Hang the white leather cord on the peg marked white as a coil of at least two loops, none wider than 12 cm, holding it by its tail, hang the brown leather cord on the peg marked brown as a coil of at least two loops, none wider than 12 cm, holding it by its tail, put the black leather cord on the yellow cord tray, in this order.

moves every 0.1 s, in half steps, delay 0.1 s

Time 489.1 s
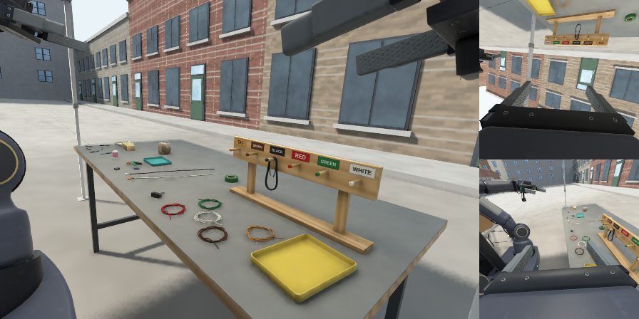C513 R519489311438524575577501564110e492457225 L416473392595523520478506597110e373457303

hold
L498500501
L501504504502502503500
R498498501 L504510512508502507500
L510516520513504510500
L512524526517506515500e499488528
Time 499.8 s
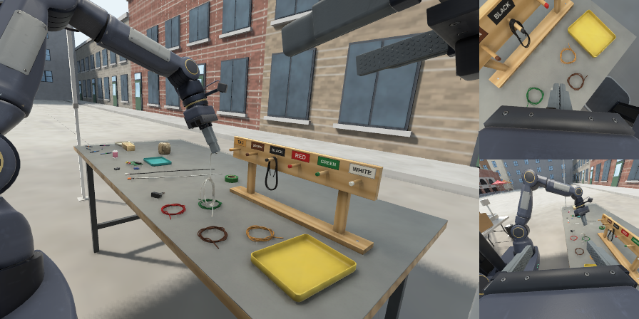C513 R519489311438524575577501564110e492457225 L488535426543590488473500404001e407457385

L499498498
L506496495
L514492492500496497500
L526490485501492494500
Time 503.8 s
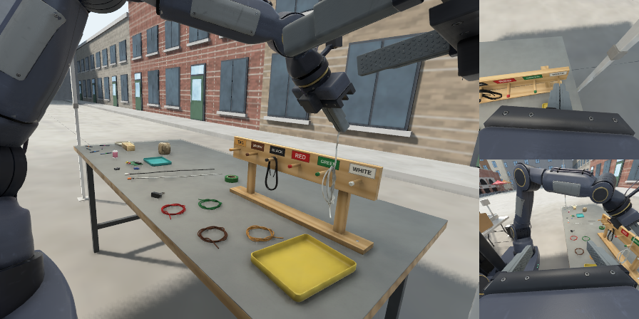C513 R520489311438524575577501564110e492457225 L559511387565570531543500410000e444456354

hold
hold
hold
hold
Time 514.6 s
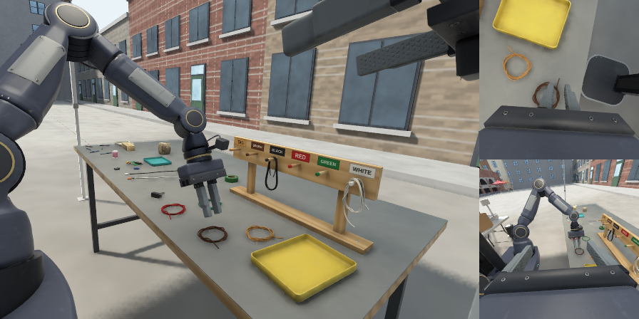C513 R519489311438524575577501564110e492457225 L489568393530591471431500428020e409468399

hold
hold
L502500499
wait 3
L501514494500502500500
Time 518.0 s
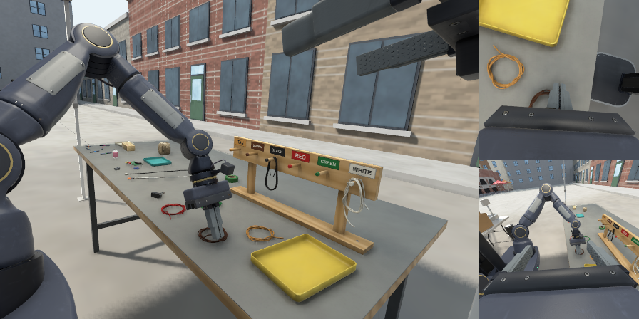C513 R519489311438524575577501564110e492457225 L493579391529591470428500430001e415474404

L497424515
L495418514
L495414514
L497410512
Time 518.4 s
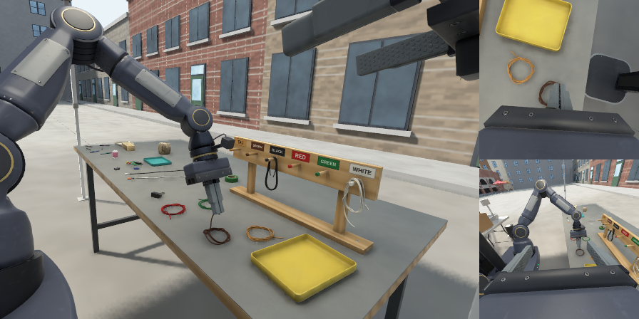C513 R519489311438524575577501564110e492457225 L492563394529591470428500430001e409467398

L497408515
L497414512
L497424510
L498438507
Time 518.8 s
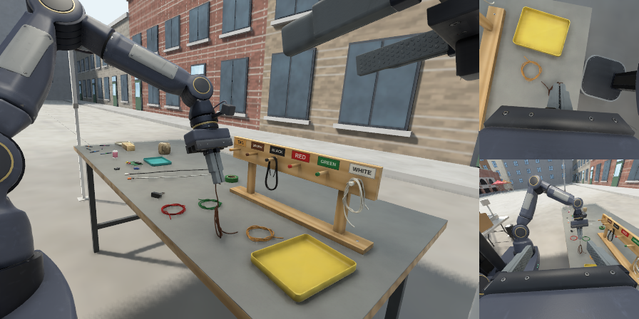C513 R519489311438524575577501564110e492457225 L492544397529591470428500430001e405462392

L496452505
L498466504
L498476504
L498488501
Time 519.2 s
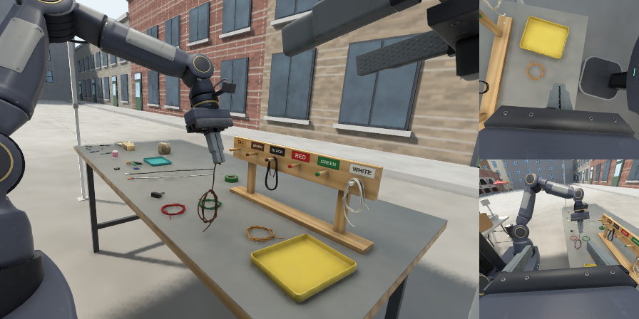C513 R519489311438524575577501564110e492457225 L492535399529591470428500431001e404460390

hold
hold
hold
hold
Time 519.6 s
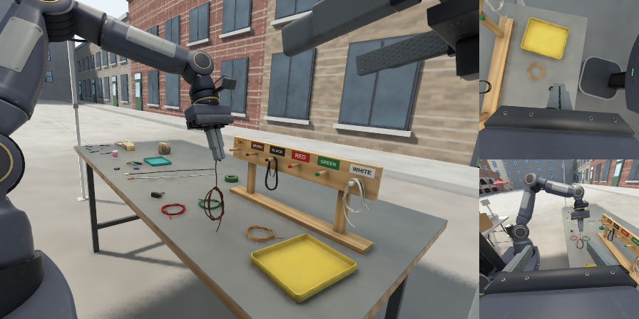C513 R519489311438524575577501564110e492457225 L492534399529591470428500431001e404460390

hold
hold
hold
hold
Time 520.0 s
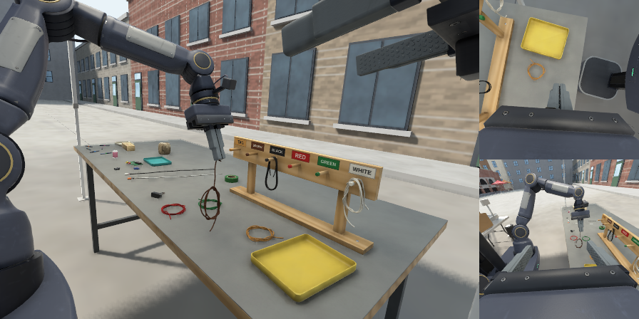C513 R519489311438524575577501564110e492457225 L492534399529591470428500431001e404460390

L500496503500498500500
L501494507499494498500
L501494514500488497500
L500492520500484497500
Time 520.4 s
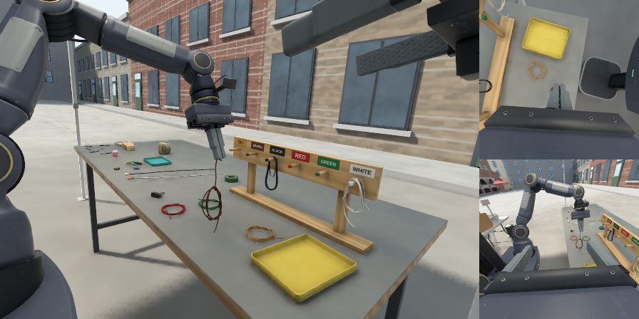C513 R519489311438524575577501564110e492457225 L492534400530591470430500428001e403460390

L502488526500480497500
L506484533500474497500
L507482538500470497500
L508480542500466497500
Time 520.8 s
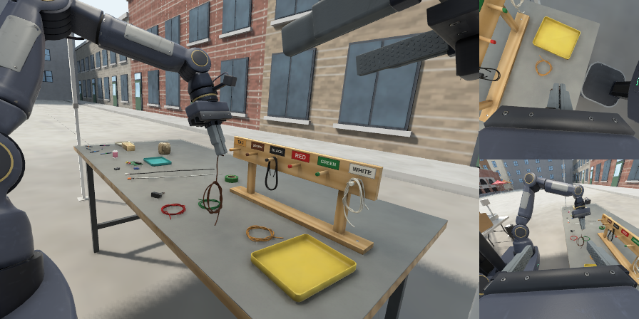C513 R519489311438524575577501564110e492457225 L493531406536590476443501418001e402459389

L507480545501464494500
L507482545501464494500
L506482546499464496500
L507480545499464496500
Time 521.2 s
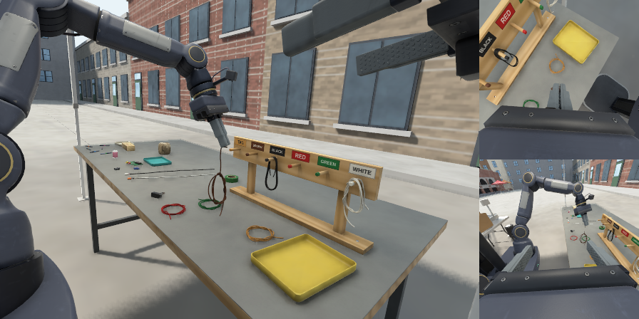C513 R519489311438524575577501564110e492457225 L495528416544589487466503406001e402458388

L507480545502462496500
L507480545502462496500
L504480545501464494500
L503482546501464494500
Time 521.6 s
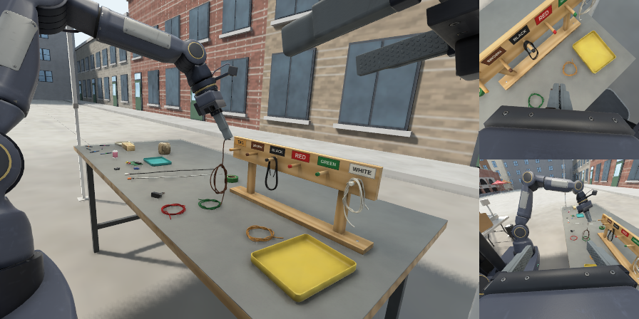C513 R519489311438524575577501564110e492457225 L497524426548587499492503400001e402457386

L504480545501464494500
L506480543500464497500
L504482545500464497500
L504482545499464496500
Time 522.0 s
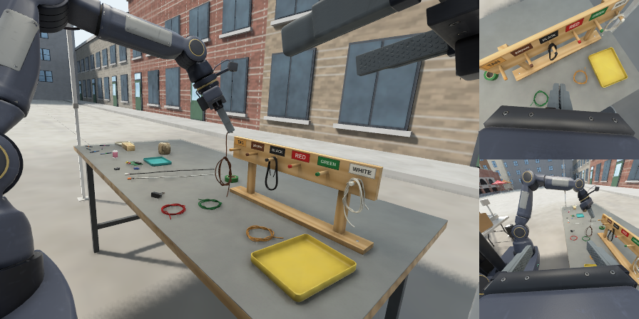C513 R519489311438524575577501564110e492457225 L498520435550586512519503402001e405457386

L503480546501462494500
L503480546502464496500
L504480545502464496500
L504482545499464496500
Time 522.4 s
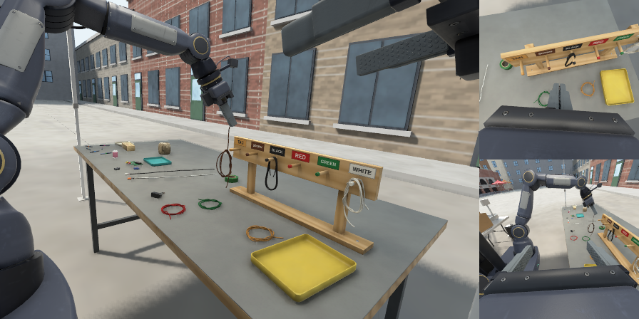C513 R519489311438524575577501564110e492457225 L499516445547584525544502410001e408457386

L502482542499468496500
L500484538500472497500
L501486530500478497500
L500488523500482497500
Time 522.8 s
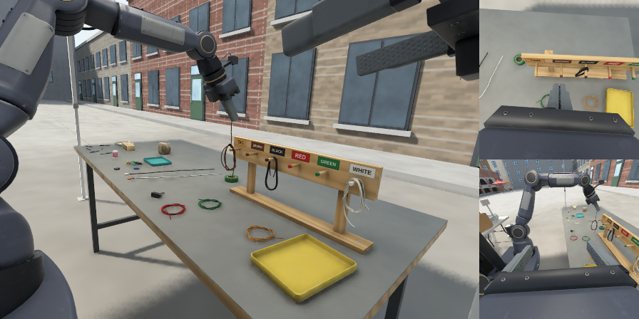C513 R519489311438524575577501564110e492457225 L500513454542583535563500422001e413458386

L499492516502486499500
L500494510502492499500
L499496506502496499500
hold
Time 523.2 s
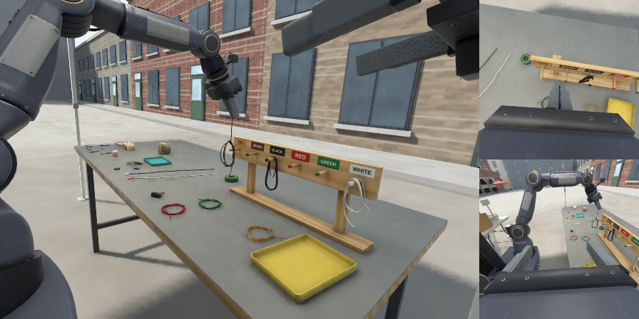C513 R519489311438524575577501564110e492457225 L500512457540583539569500428001e415459387

hold
hold
hold
hold
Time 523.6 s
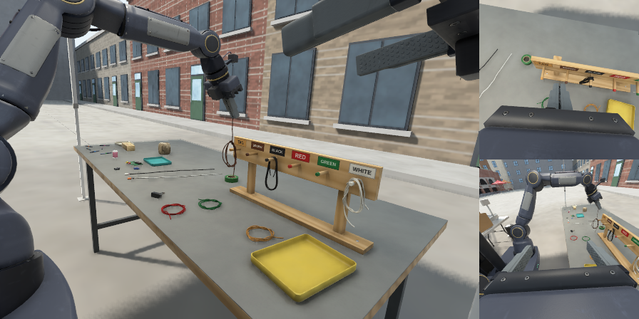C513 R519489311438524575577501564110e492457225 L500512458540583539570500428001e415459387

hold
hold
L500498500
L502498503
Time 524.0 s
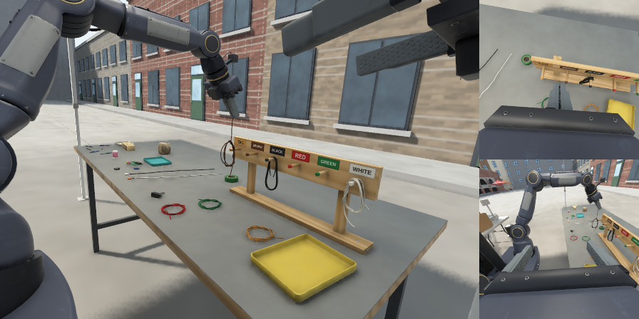C513 R519489311438524575577501564110e492457225 L500512458540583539570500428001e415459387

L506498508
L510498513
L514498517
L515498519
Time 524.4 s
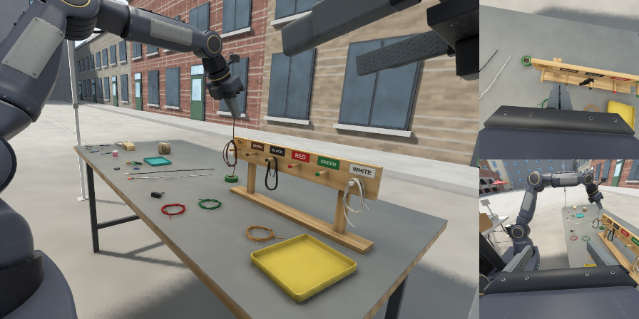C513 R519489311438524575577501564110e492457225 L502511460540583539570500428001e418461388

L519498521
L520496520
L521498511
L522498506
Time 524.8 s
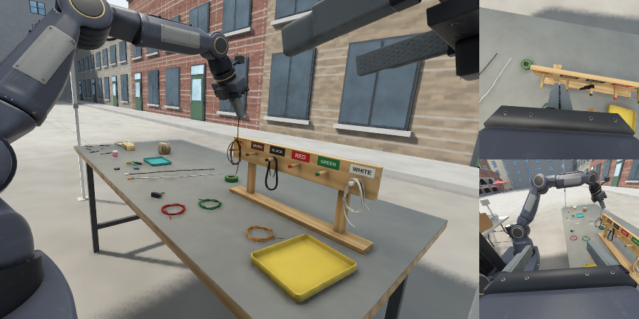C513 R519489311438524575577501564110e492457225 L507511464540583539570500428001e423464391

L522498498
L521498491
L522496486
L524498482
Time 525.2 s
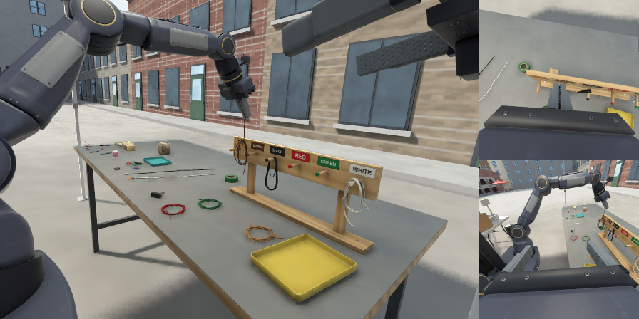C513 R519489311438524575577501564110e492457225 L512511463540583539570500428001e427466392

L524498482
L522498483
L523498487
L522500493
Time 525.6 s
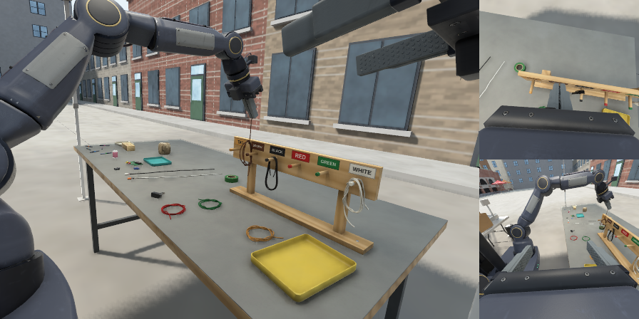C513 R519489311438524575577501564110e492457225 L517511460540583539570500428001e430467391

L522500498
L516502505
L513506510
L509512515
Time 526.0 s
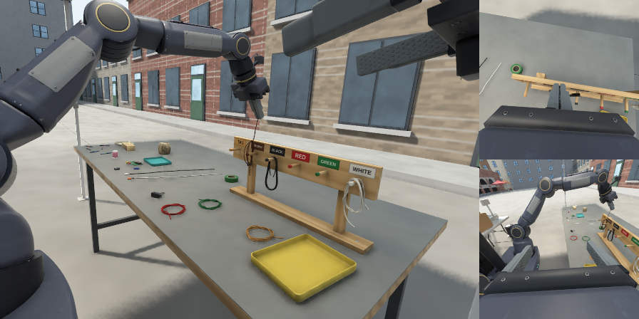C513 R519489311438524575577501564110e492457225 L521512460540583539570500428001e435470392

L504518515
L499522511
L497526502
L495530494
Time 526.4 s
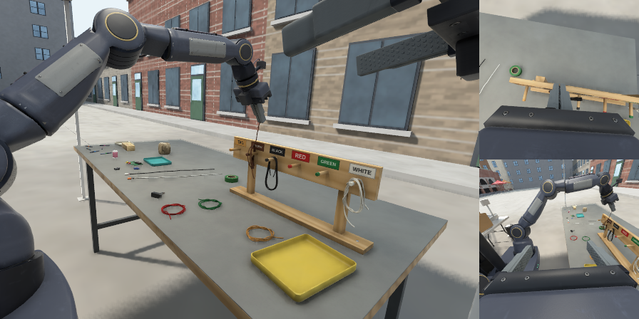C513 R519489311438524575577501564110e492457225 L523516463540583539570500428001e436472393

L496530482
L496532475
L499534470
L498534468
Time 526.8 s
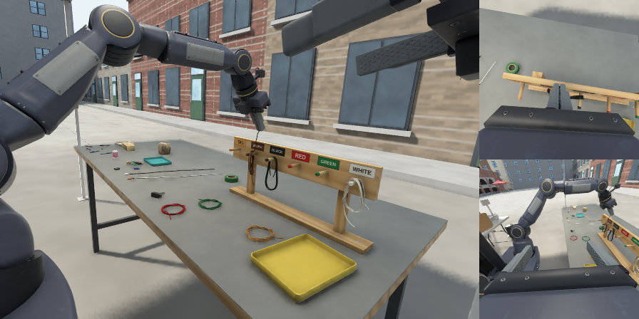C513 R519489311438524575577501564110e492457225 L522523460540583539570500428001e434469392

L499534470
L500530474
L501526479
L501520484
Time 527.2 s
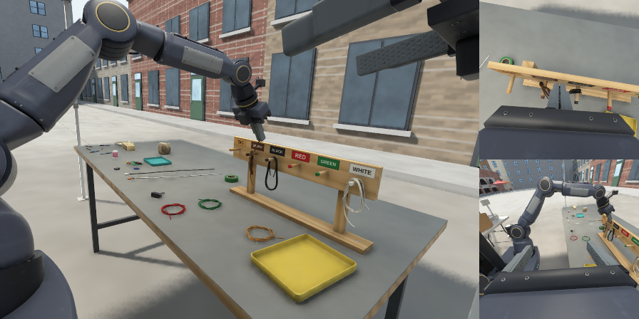C513 R519489311438524575577501564110e492457225 L523530454540583539570500428001e433468390

L498516491
L499510496
L499504498
hold
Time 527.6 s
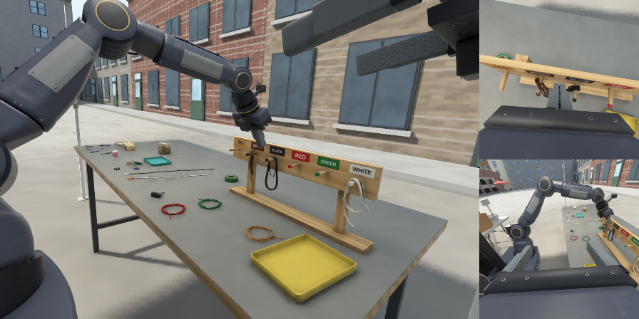C513 R519489311438524575577501564110e492457225 L523533452540583539570500428001e434468390

hold
hold
hold
hold
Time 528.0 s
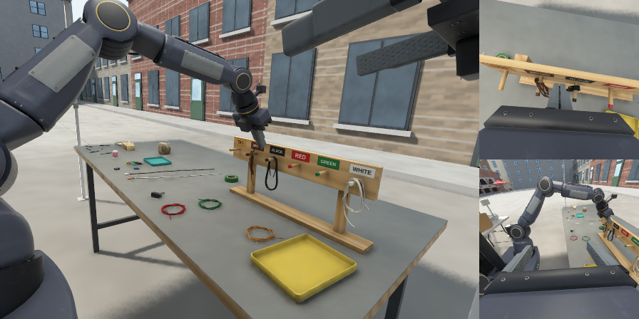C513 R519489311438524575577501564110e492457225 L523533452540583539570500428001e434468390

hold
hold
hold
hold
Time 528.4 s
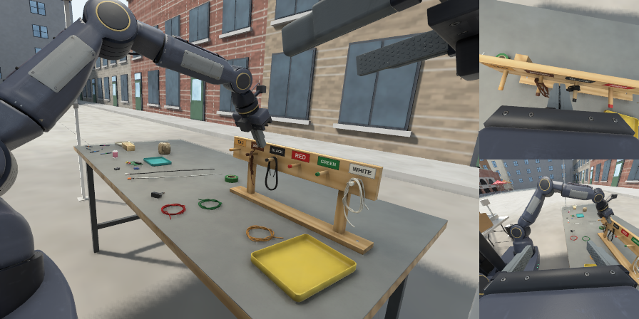C513 R519489311438524575577501564110e492457225 L523533452540583539570500428001e434468390

hold
L497500500500500500519
hold
hold
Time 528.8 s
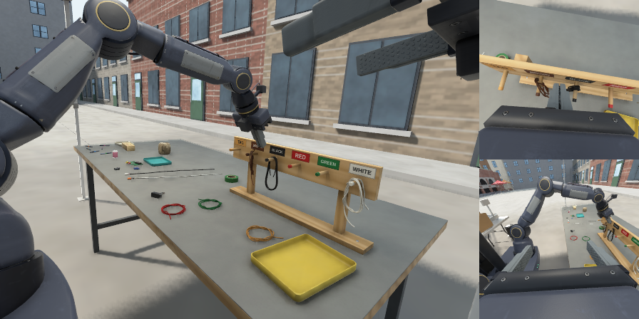C513 R519489311438524575577501564110e492457225 L523534452540583539570500428001e434468390

hold
hold
hold
L498498497
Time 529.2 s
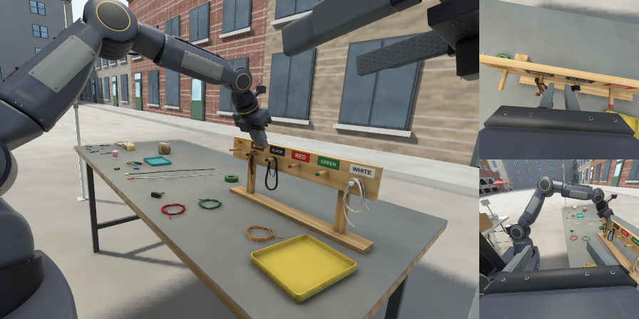C513 R519489311438524575577501564110e492457225 L523534452540583539570500428020e434468390

L486496488
L472496477e472482494
L449494461
L431494444500500500509
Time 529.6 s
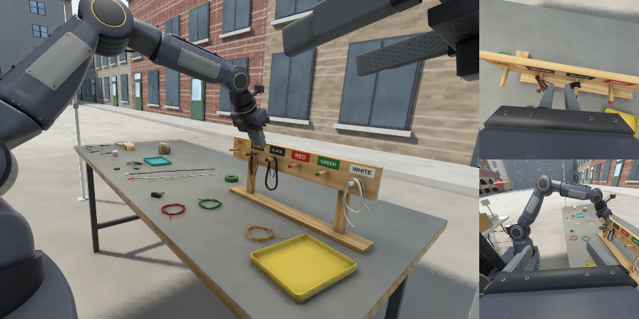C513 R519489311438524575577501564110e492457225 L519533449540583539570500428020e428464388

L440504443508502491500
L466524453516504482517
L488530469517504479500
L503522485513502485500
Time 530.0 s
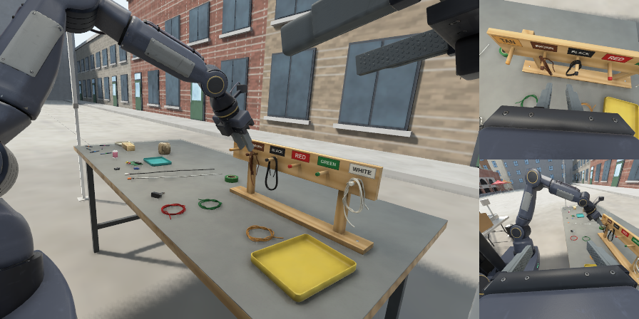C513 R519489311438524575577501564110e492457225 L509536439548576545569500427037e420456380

L509518493512502486500
L511520494512502486500
L508528491509502488508
L507532489505502494500
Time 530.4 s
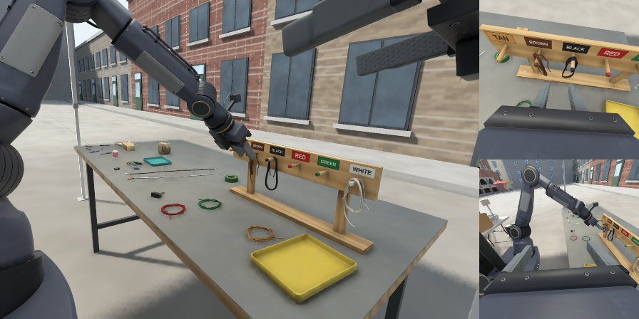C513 R519489311438524575577501564110e492457225 L511541437556566550567499426044e430454370

L505512496505502494500e600514407
L501496502508500491500e591522409
L503494498508500491500
L503500500509500493500
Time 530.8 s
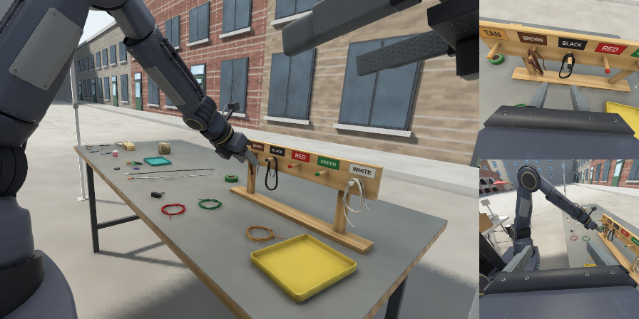C513 R519489311438524575577501564110e492457225 L513544436560561552566499425045e448458353

L503508500508500494500e555532460
L504508499507502492500
L508514497509502488508
L511524494516502482500
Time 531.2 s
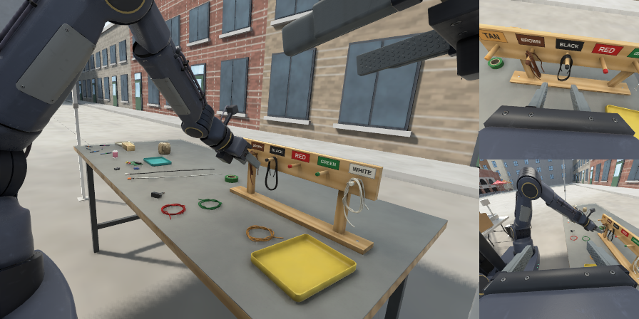C513 R519489311438524575577501564110e492457225 L515545435564555554565499424045e458465346

L515528493520504480511
L511522494516504482500
L503512498510502487500
L500506497505500494500
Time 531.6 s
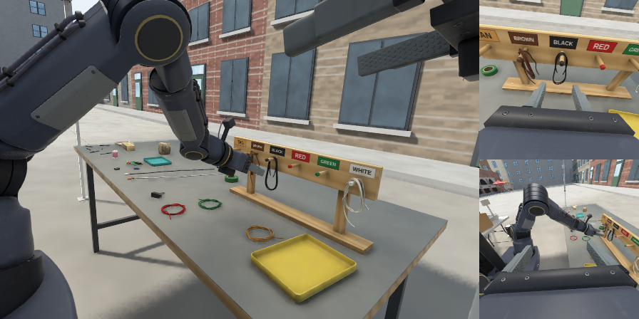C513 R520489311438524575577501564110e492457225 L517550434571540558563500423056e471478339

hold
hold
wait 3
L497500502
hold
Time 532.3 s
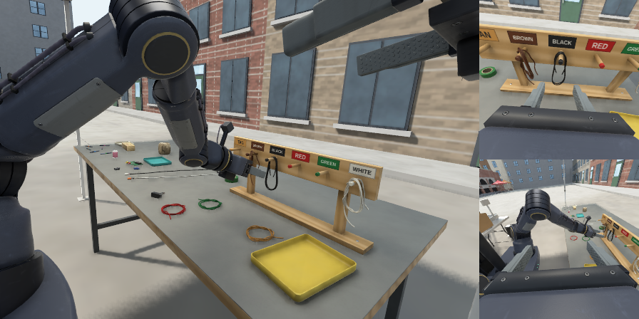C513 R519489311438524575577501564110e492457225 L518551434572538559564500423056e472479339

hold
L497498500
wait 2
L509502508e510514503
L526506520
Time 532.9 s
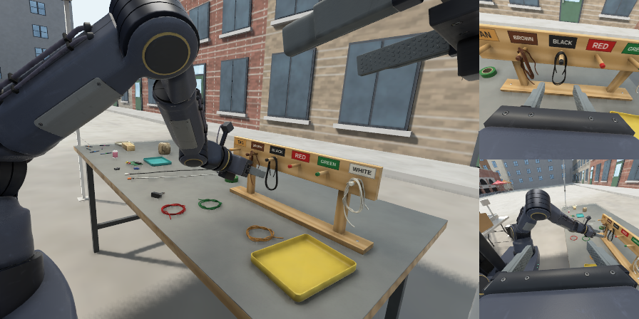C513 R519489311438524575577501564110e492457225 L518551435572538559564500423056e472480339

L540510532
L548510539
L545508538
L541506534e512526529
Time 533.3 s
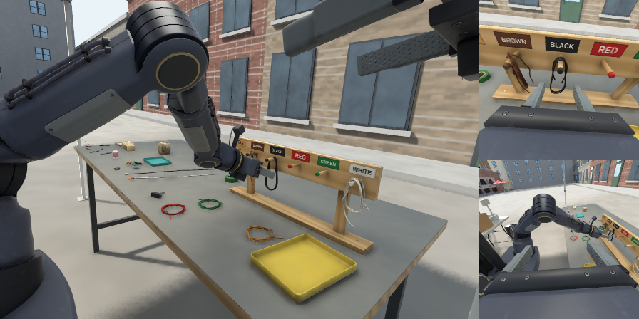C513 R520489311438524575577501564110e492457225 L528553442572538559564500423056e475485346

L531500527
L526498523
L514498515
hold
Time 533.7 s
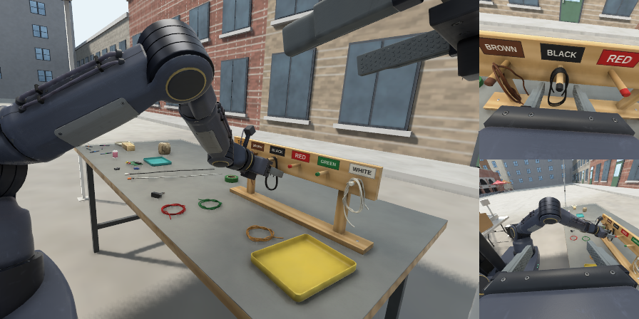C513 R519489311438524575577501564110e492457225 L534554447572538559564500423056e476487350

hold
L497498500500500500460
L498498501500500500460
L498498501502500499460
hold
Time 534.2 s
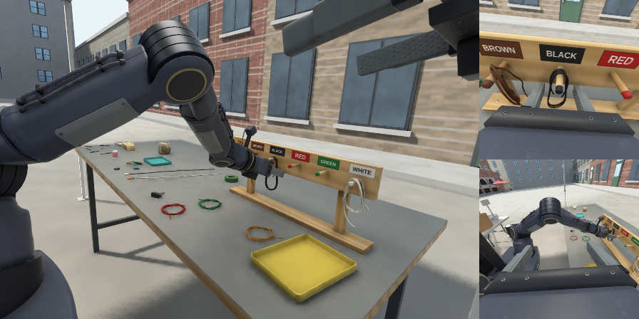C513 R519489311438524575577501564110e492457225 L534554447572537559564500423048e476488350

L497500500500500500460
L497498500500500500466
hold
hold
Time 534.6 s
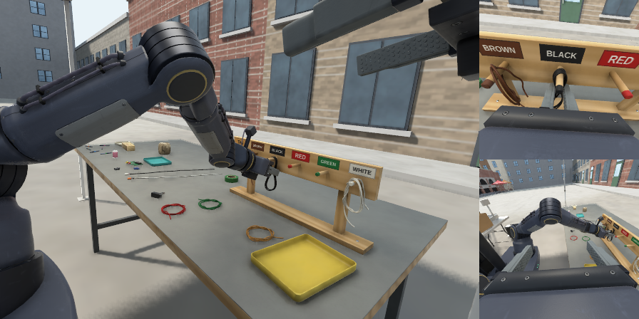C513 R519489311438524575577501564110e492457225 L534554447572537559564500423004e476488349

hold
hold
hold
L491494495
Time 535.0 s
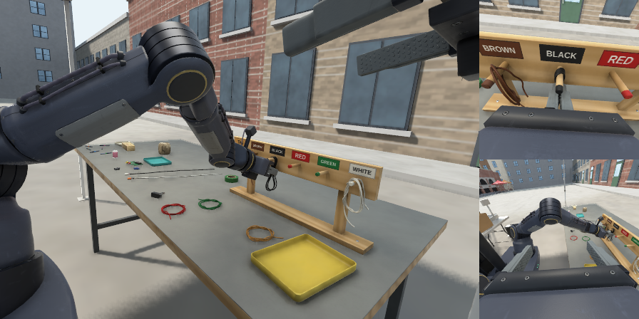C513 R519489311438524575577501564110e492457225 L534554447572537559564500423003e476488349

L483486488
L472484477
L463488468
L455492464e493484468
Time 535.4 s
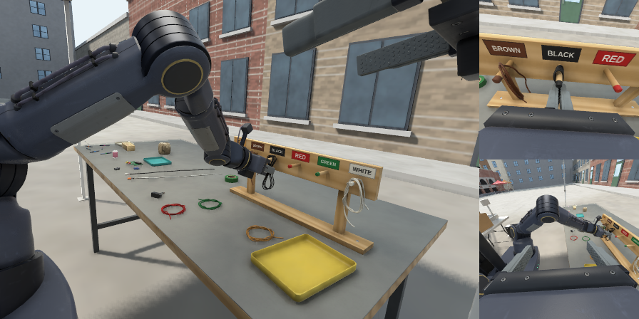C513 R519489311438524575577501564110e492457225 L529551442572537559563500423003e474484346

L451496463e494486467
L451498463e493486468
L452496464e491486472
L458498469e492488476
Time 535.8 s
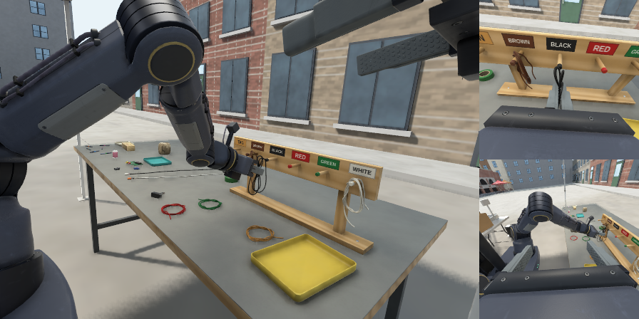C513 R519489311438524575577501564110e492457225 L519551434572537559564500423003e472480338

L469498476e494490482
L482498486e495496491
Le498498497
L497500500
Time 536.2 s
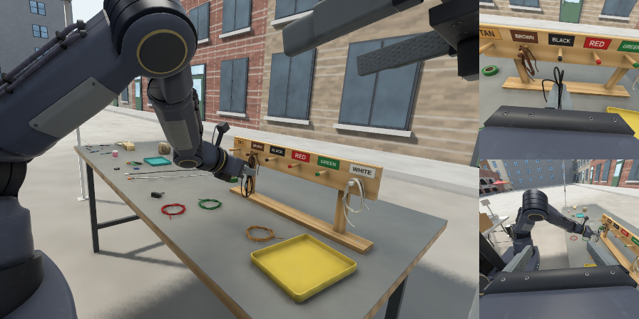C513 R519489311438524575577501564110e492457225 L515551431572537559564500423003e471479336

hold
hold
L497498500
hold
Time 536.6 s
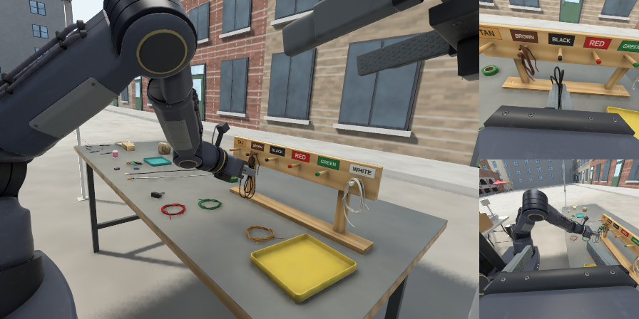C513 R519489311438524575577501564110e492457225 L515551431572537559564500423003e471479336

hold
hold
hold
hold
